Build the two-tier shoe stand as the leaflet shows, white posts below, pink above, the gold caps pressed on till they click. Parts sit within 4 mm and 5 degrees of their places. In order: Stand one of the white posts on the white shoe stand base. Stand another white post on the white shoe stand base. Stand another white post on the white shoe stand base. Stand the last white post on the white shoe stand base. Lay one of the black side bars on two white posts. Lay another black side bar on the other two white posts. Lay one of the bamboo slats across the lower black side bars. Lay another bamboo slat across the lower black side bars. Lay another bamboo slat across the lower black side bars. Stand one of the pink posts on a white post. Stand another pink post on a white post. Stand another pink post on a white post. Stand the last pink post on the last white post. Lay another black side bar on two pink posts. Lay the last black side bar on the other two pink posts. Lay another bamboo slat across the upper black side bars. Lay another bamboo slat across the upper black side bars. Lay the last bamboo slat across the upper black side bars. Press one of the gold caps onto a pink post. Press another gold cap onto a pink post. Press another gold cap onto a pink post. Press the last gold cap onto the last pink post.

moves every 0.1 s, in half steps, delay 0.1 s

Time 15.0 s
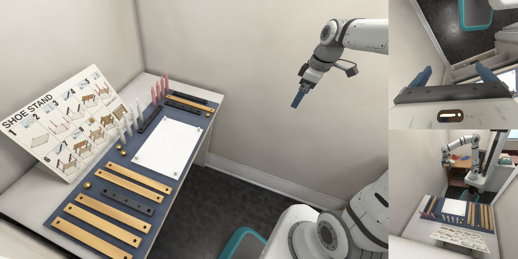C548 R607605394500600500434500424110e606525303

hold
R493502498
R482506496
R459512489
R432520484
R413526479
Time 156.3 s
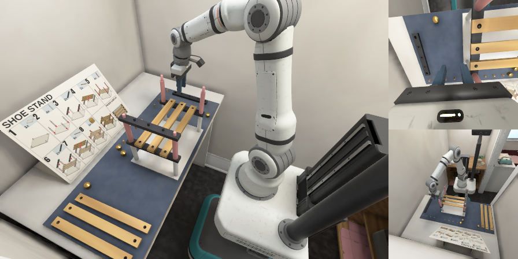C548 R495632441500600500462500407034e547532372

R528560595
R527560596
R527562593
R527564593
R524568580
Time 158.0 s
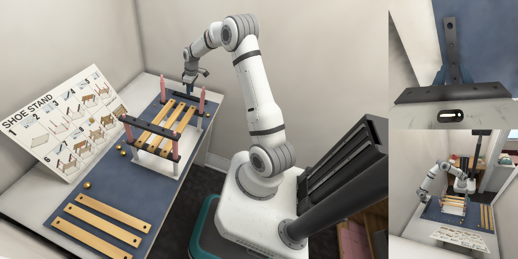C548 R506666476500600501462500407034e540555407

R500534500
R500528500
R500520500500500500485
R500510500
R502506499
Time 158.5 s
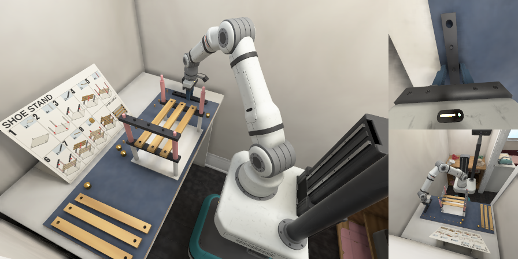C548 R506673476500600501462500407028e538558409

hold
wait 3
R500490500500500500490
R500472497
R499440488
R496416475
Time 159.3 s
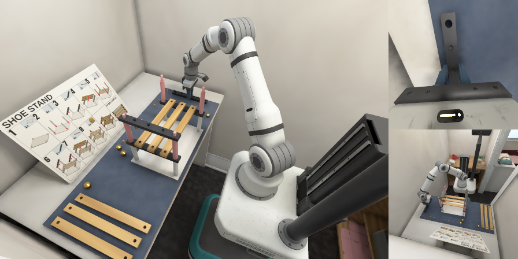C548 R506670476500600500462500407025e540555407

R493406455
R489406437
R488406429
R488408426
R488408429
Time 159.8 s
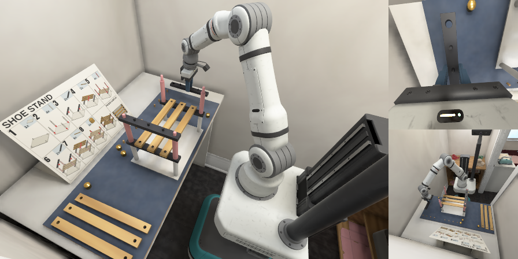C548 R503646462500600501462501407025e544540389

R488408429
R488408426
R488408426
R486408427
R486408427
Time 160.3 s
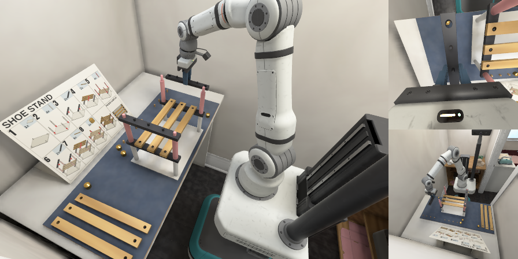C548 R500623443500600501462501407025e551530370

R488410426
R488412429
R488420433
R490434442
R493466455
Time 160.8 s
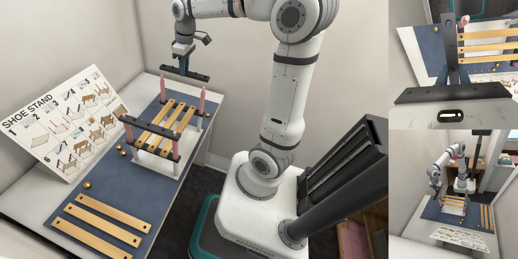C548 R497601425500600501462501407025e559525356

R493498468
R495522484
R497528492
R500520497
hold
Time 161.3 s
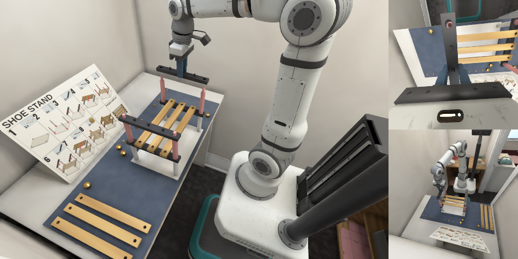C548 R496602419500600500462500407025e560525354

hold
R501500502
hold
hold
hold
R500506500
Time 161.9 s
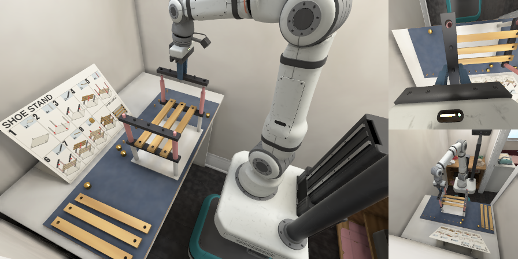C548 R496603419500600500462500407025e560525354

R500514500500498500500
R499520498
R499522498
R500526500
R500530500
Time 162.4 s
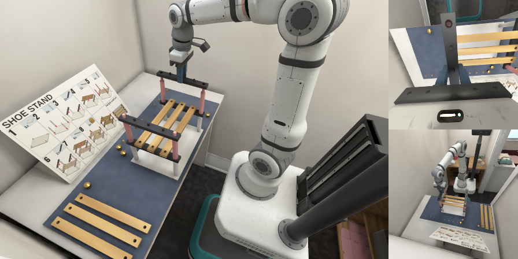C548 R496608419500600500463500407025e559525355

R500528500
R502524499
hold
R500504500
hold
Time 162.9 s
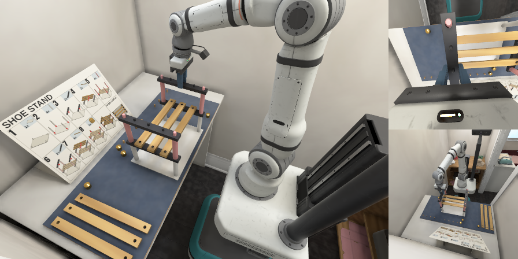C548 R496613419500600501463500407025e558526356

hold
R500502500500500500510
hold
hold
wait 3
R500494500
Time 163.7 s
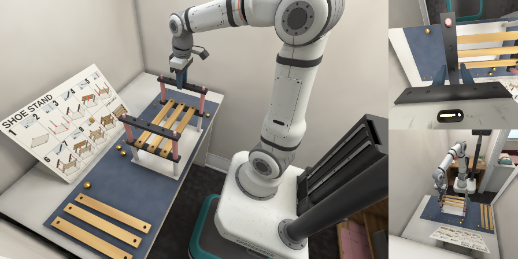C548 R496613419500600500463500407035e558526356

R500482500
R500460500
R500430500
R498408494
R492394483
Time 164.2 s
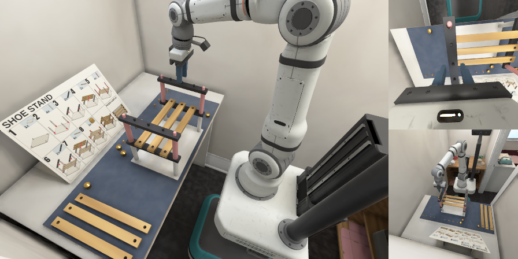C548 R496600419500600501463500407035e561525353

R483398465
R470414445
R461440424
R452472408
R448500401
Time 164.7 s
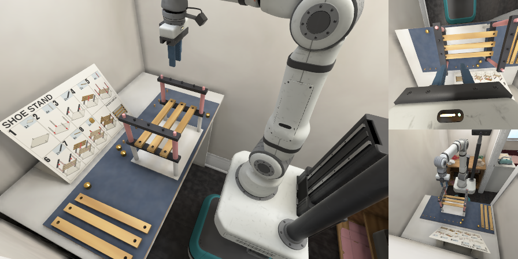C548 R489582406500600501463501407035e563524349

R447524399
R447536399
R448544401
R449546402
R448550404
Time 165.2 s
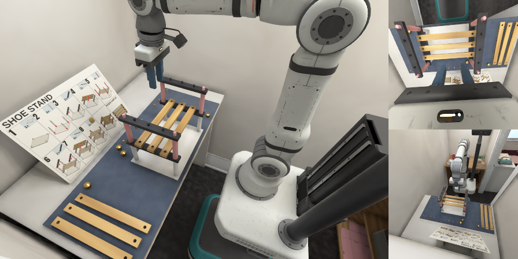C548 R475590378500600501463501407035e562524345

R449552405
R449556405
R450558407
R452562408
R453564410
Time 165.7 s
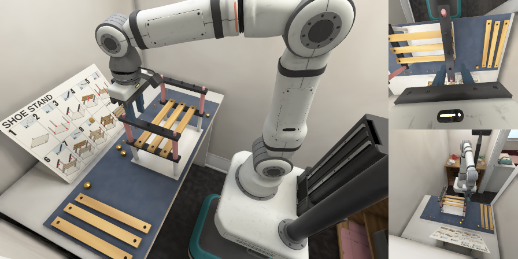C548 R462603354500600501463501407035e552526343

R453564410
R452566413
R452568413
R455572416498498501500
R457576419
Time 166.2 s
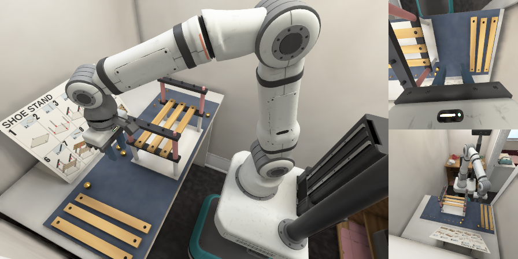C548 R451619333500600501463501407035e541529340

R461584427
R465592436
R471600444
R477606454
R481608466
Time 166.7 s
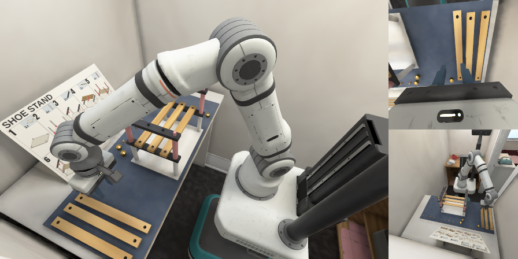C548 R442642316500600500464500407035e524537332

R488604479
R494590489
R498564494
R499536498
R500514500
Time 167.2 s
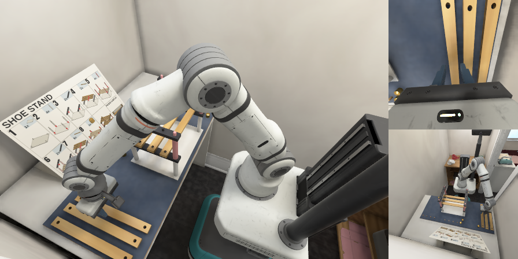C548 R440665312500600500464500407035e510547327

hold
R500500500
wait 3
R502508499
R502520499
R500532500
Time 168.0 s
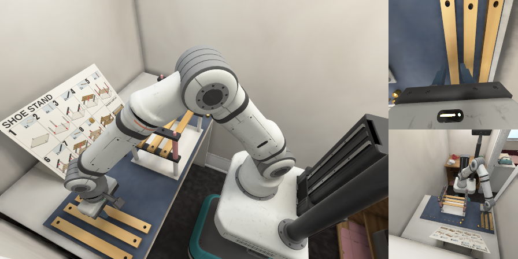C548 R440666312499600500464500407035e510547327

R500536500
R501530502
R500520500500500500485
R500510500
R500506500
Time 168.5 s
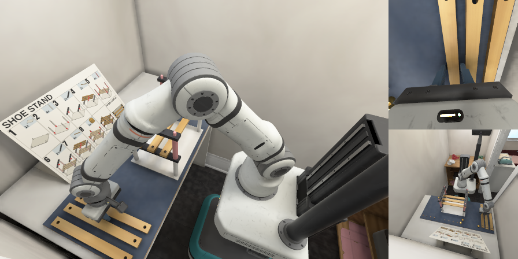C548 R440673312500600500464500407035e506550326

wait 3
R500502500500500500490
hold
hold
R500488500
R500470500500496500500
R502438499500486500500
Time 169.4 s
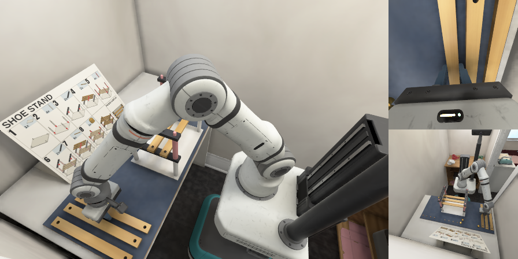C548 R440672312500600500464500407027e507549326

R503412500500476500500
R500392500500470500500
R500384500500466500500
R500380500500466500500
R500380500500466500500
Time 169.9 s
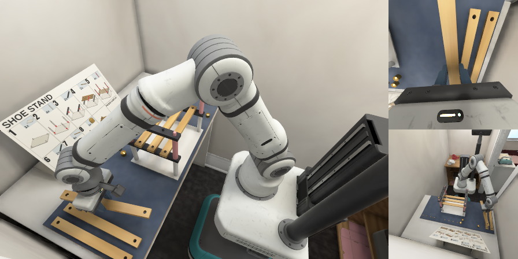C548 R440648311499600500487500401027e519540329

R502380503500464500500
R503384508500462500500
R508392519502462499500
R513402533502462499500
R520412555500462500500
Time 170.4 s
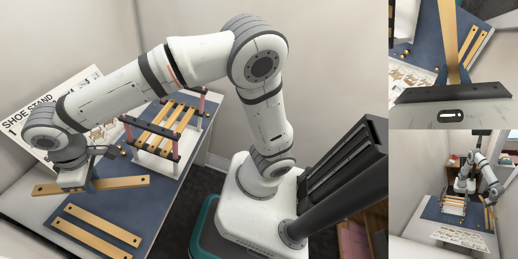C548 R441618314499600500520500402027e530533333

R528420575500462500500
R536436591500462500500
R539452599502464499500
R541466605502464499500
R544476608502464499500
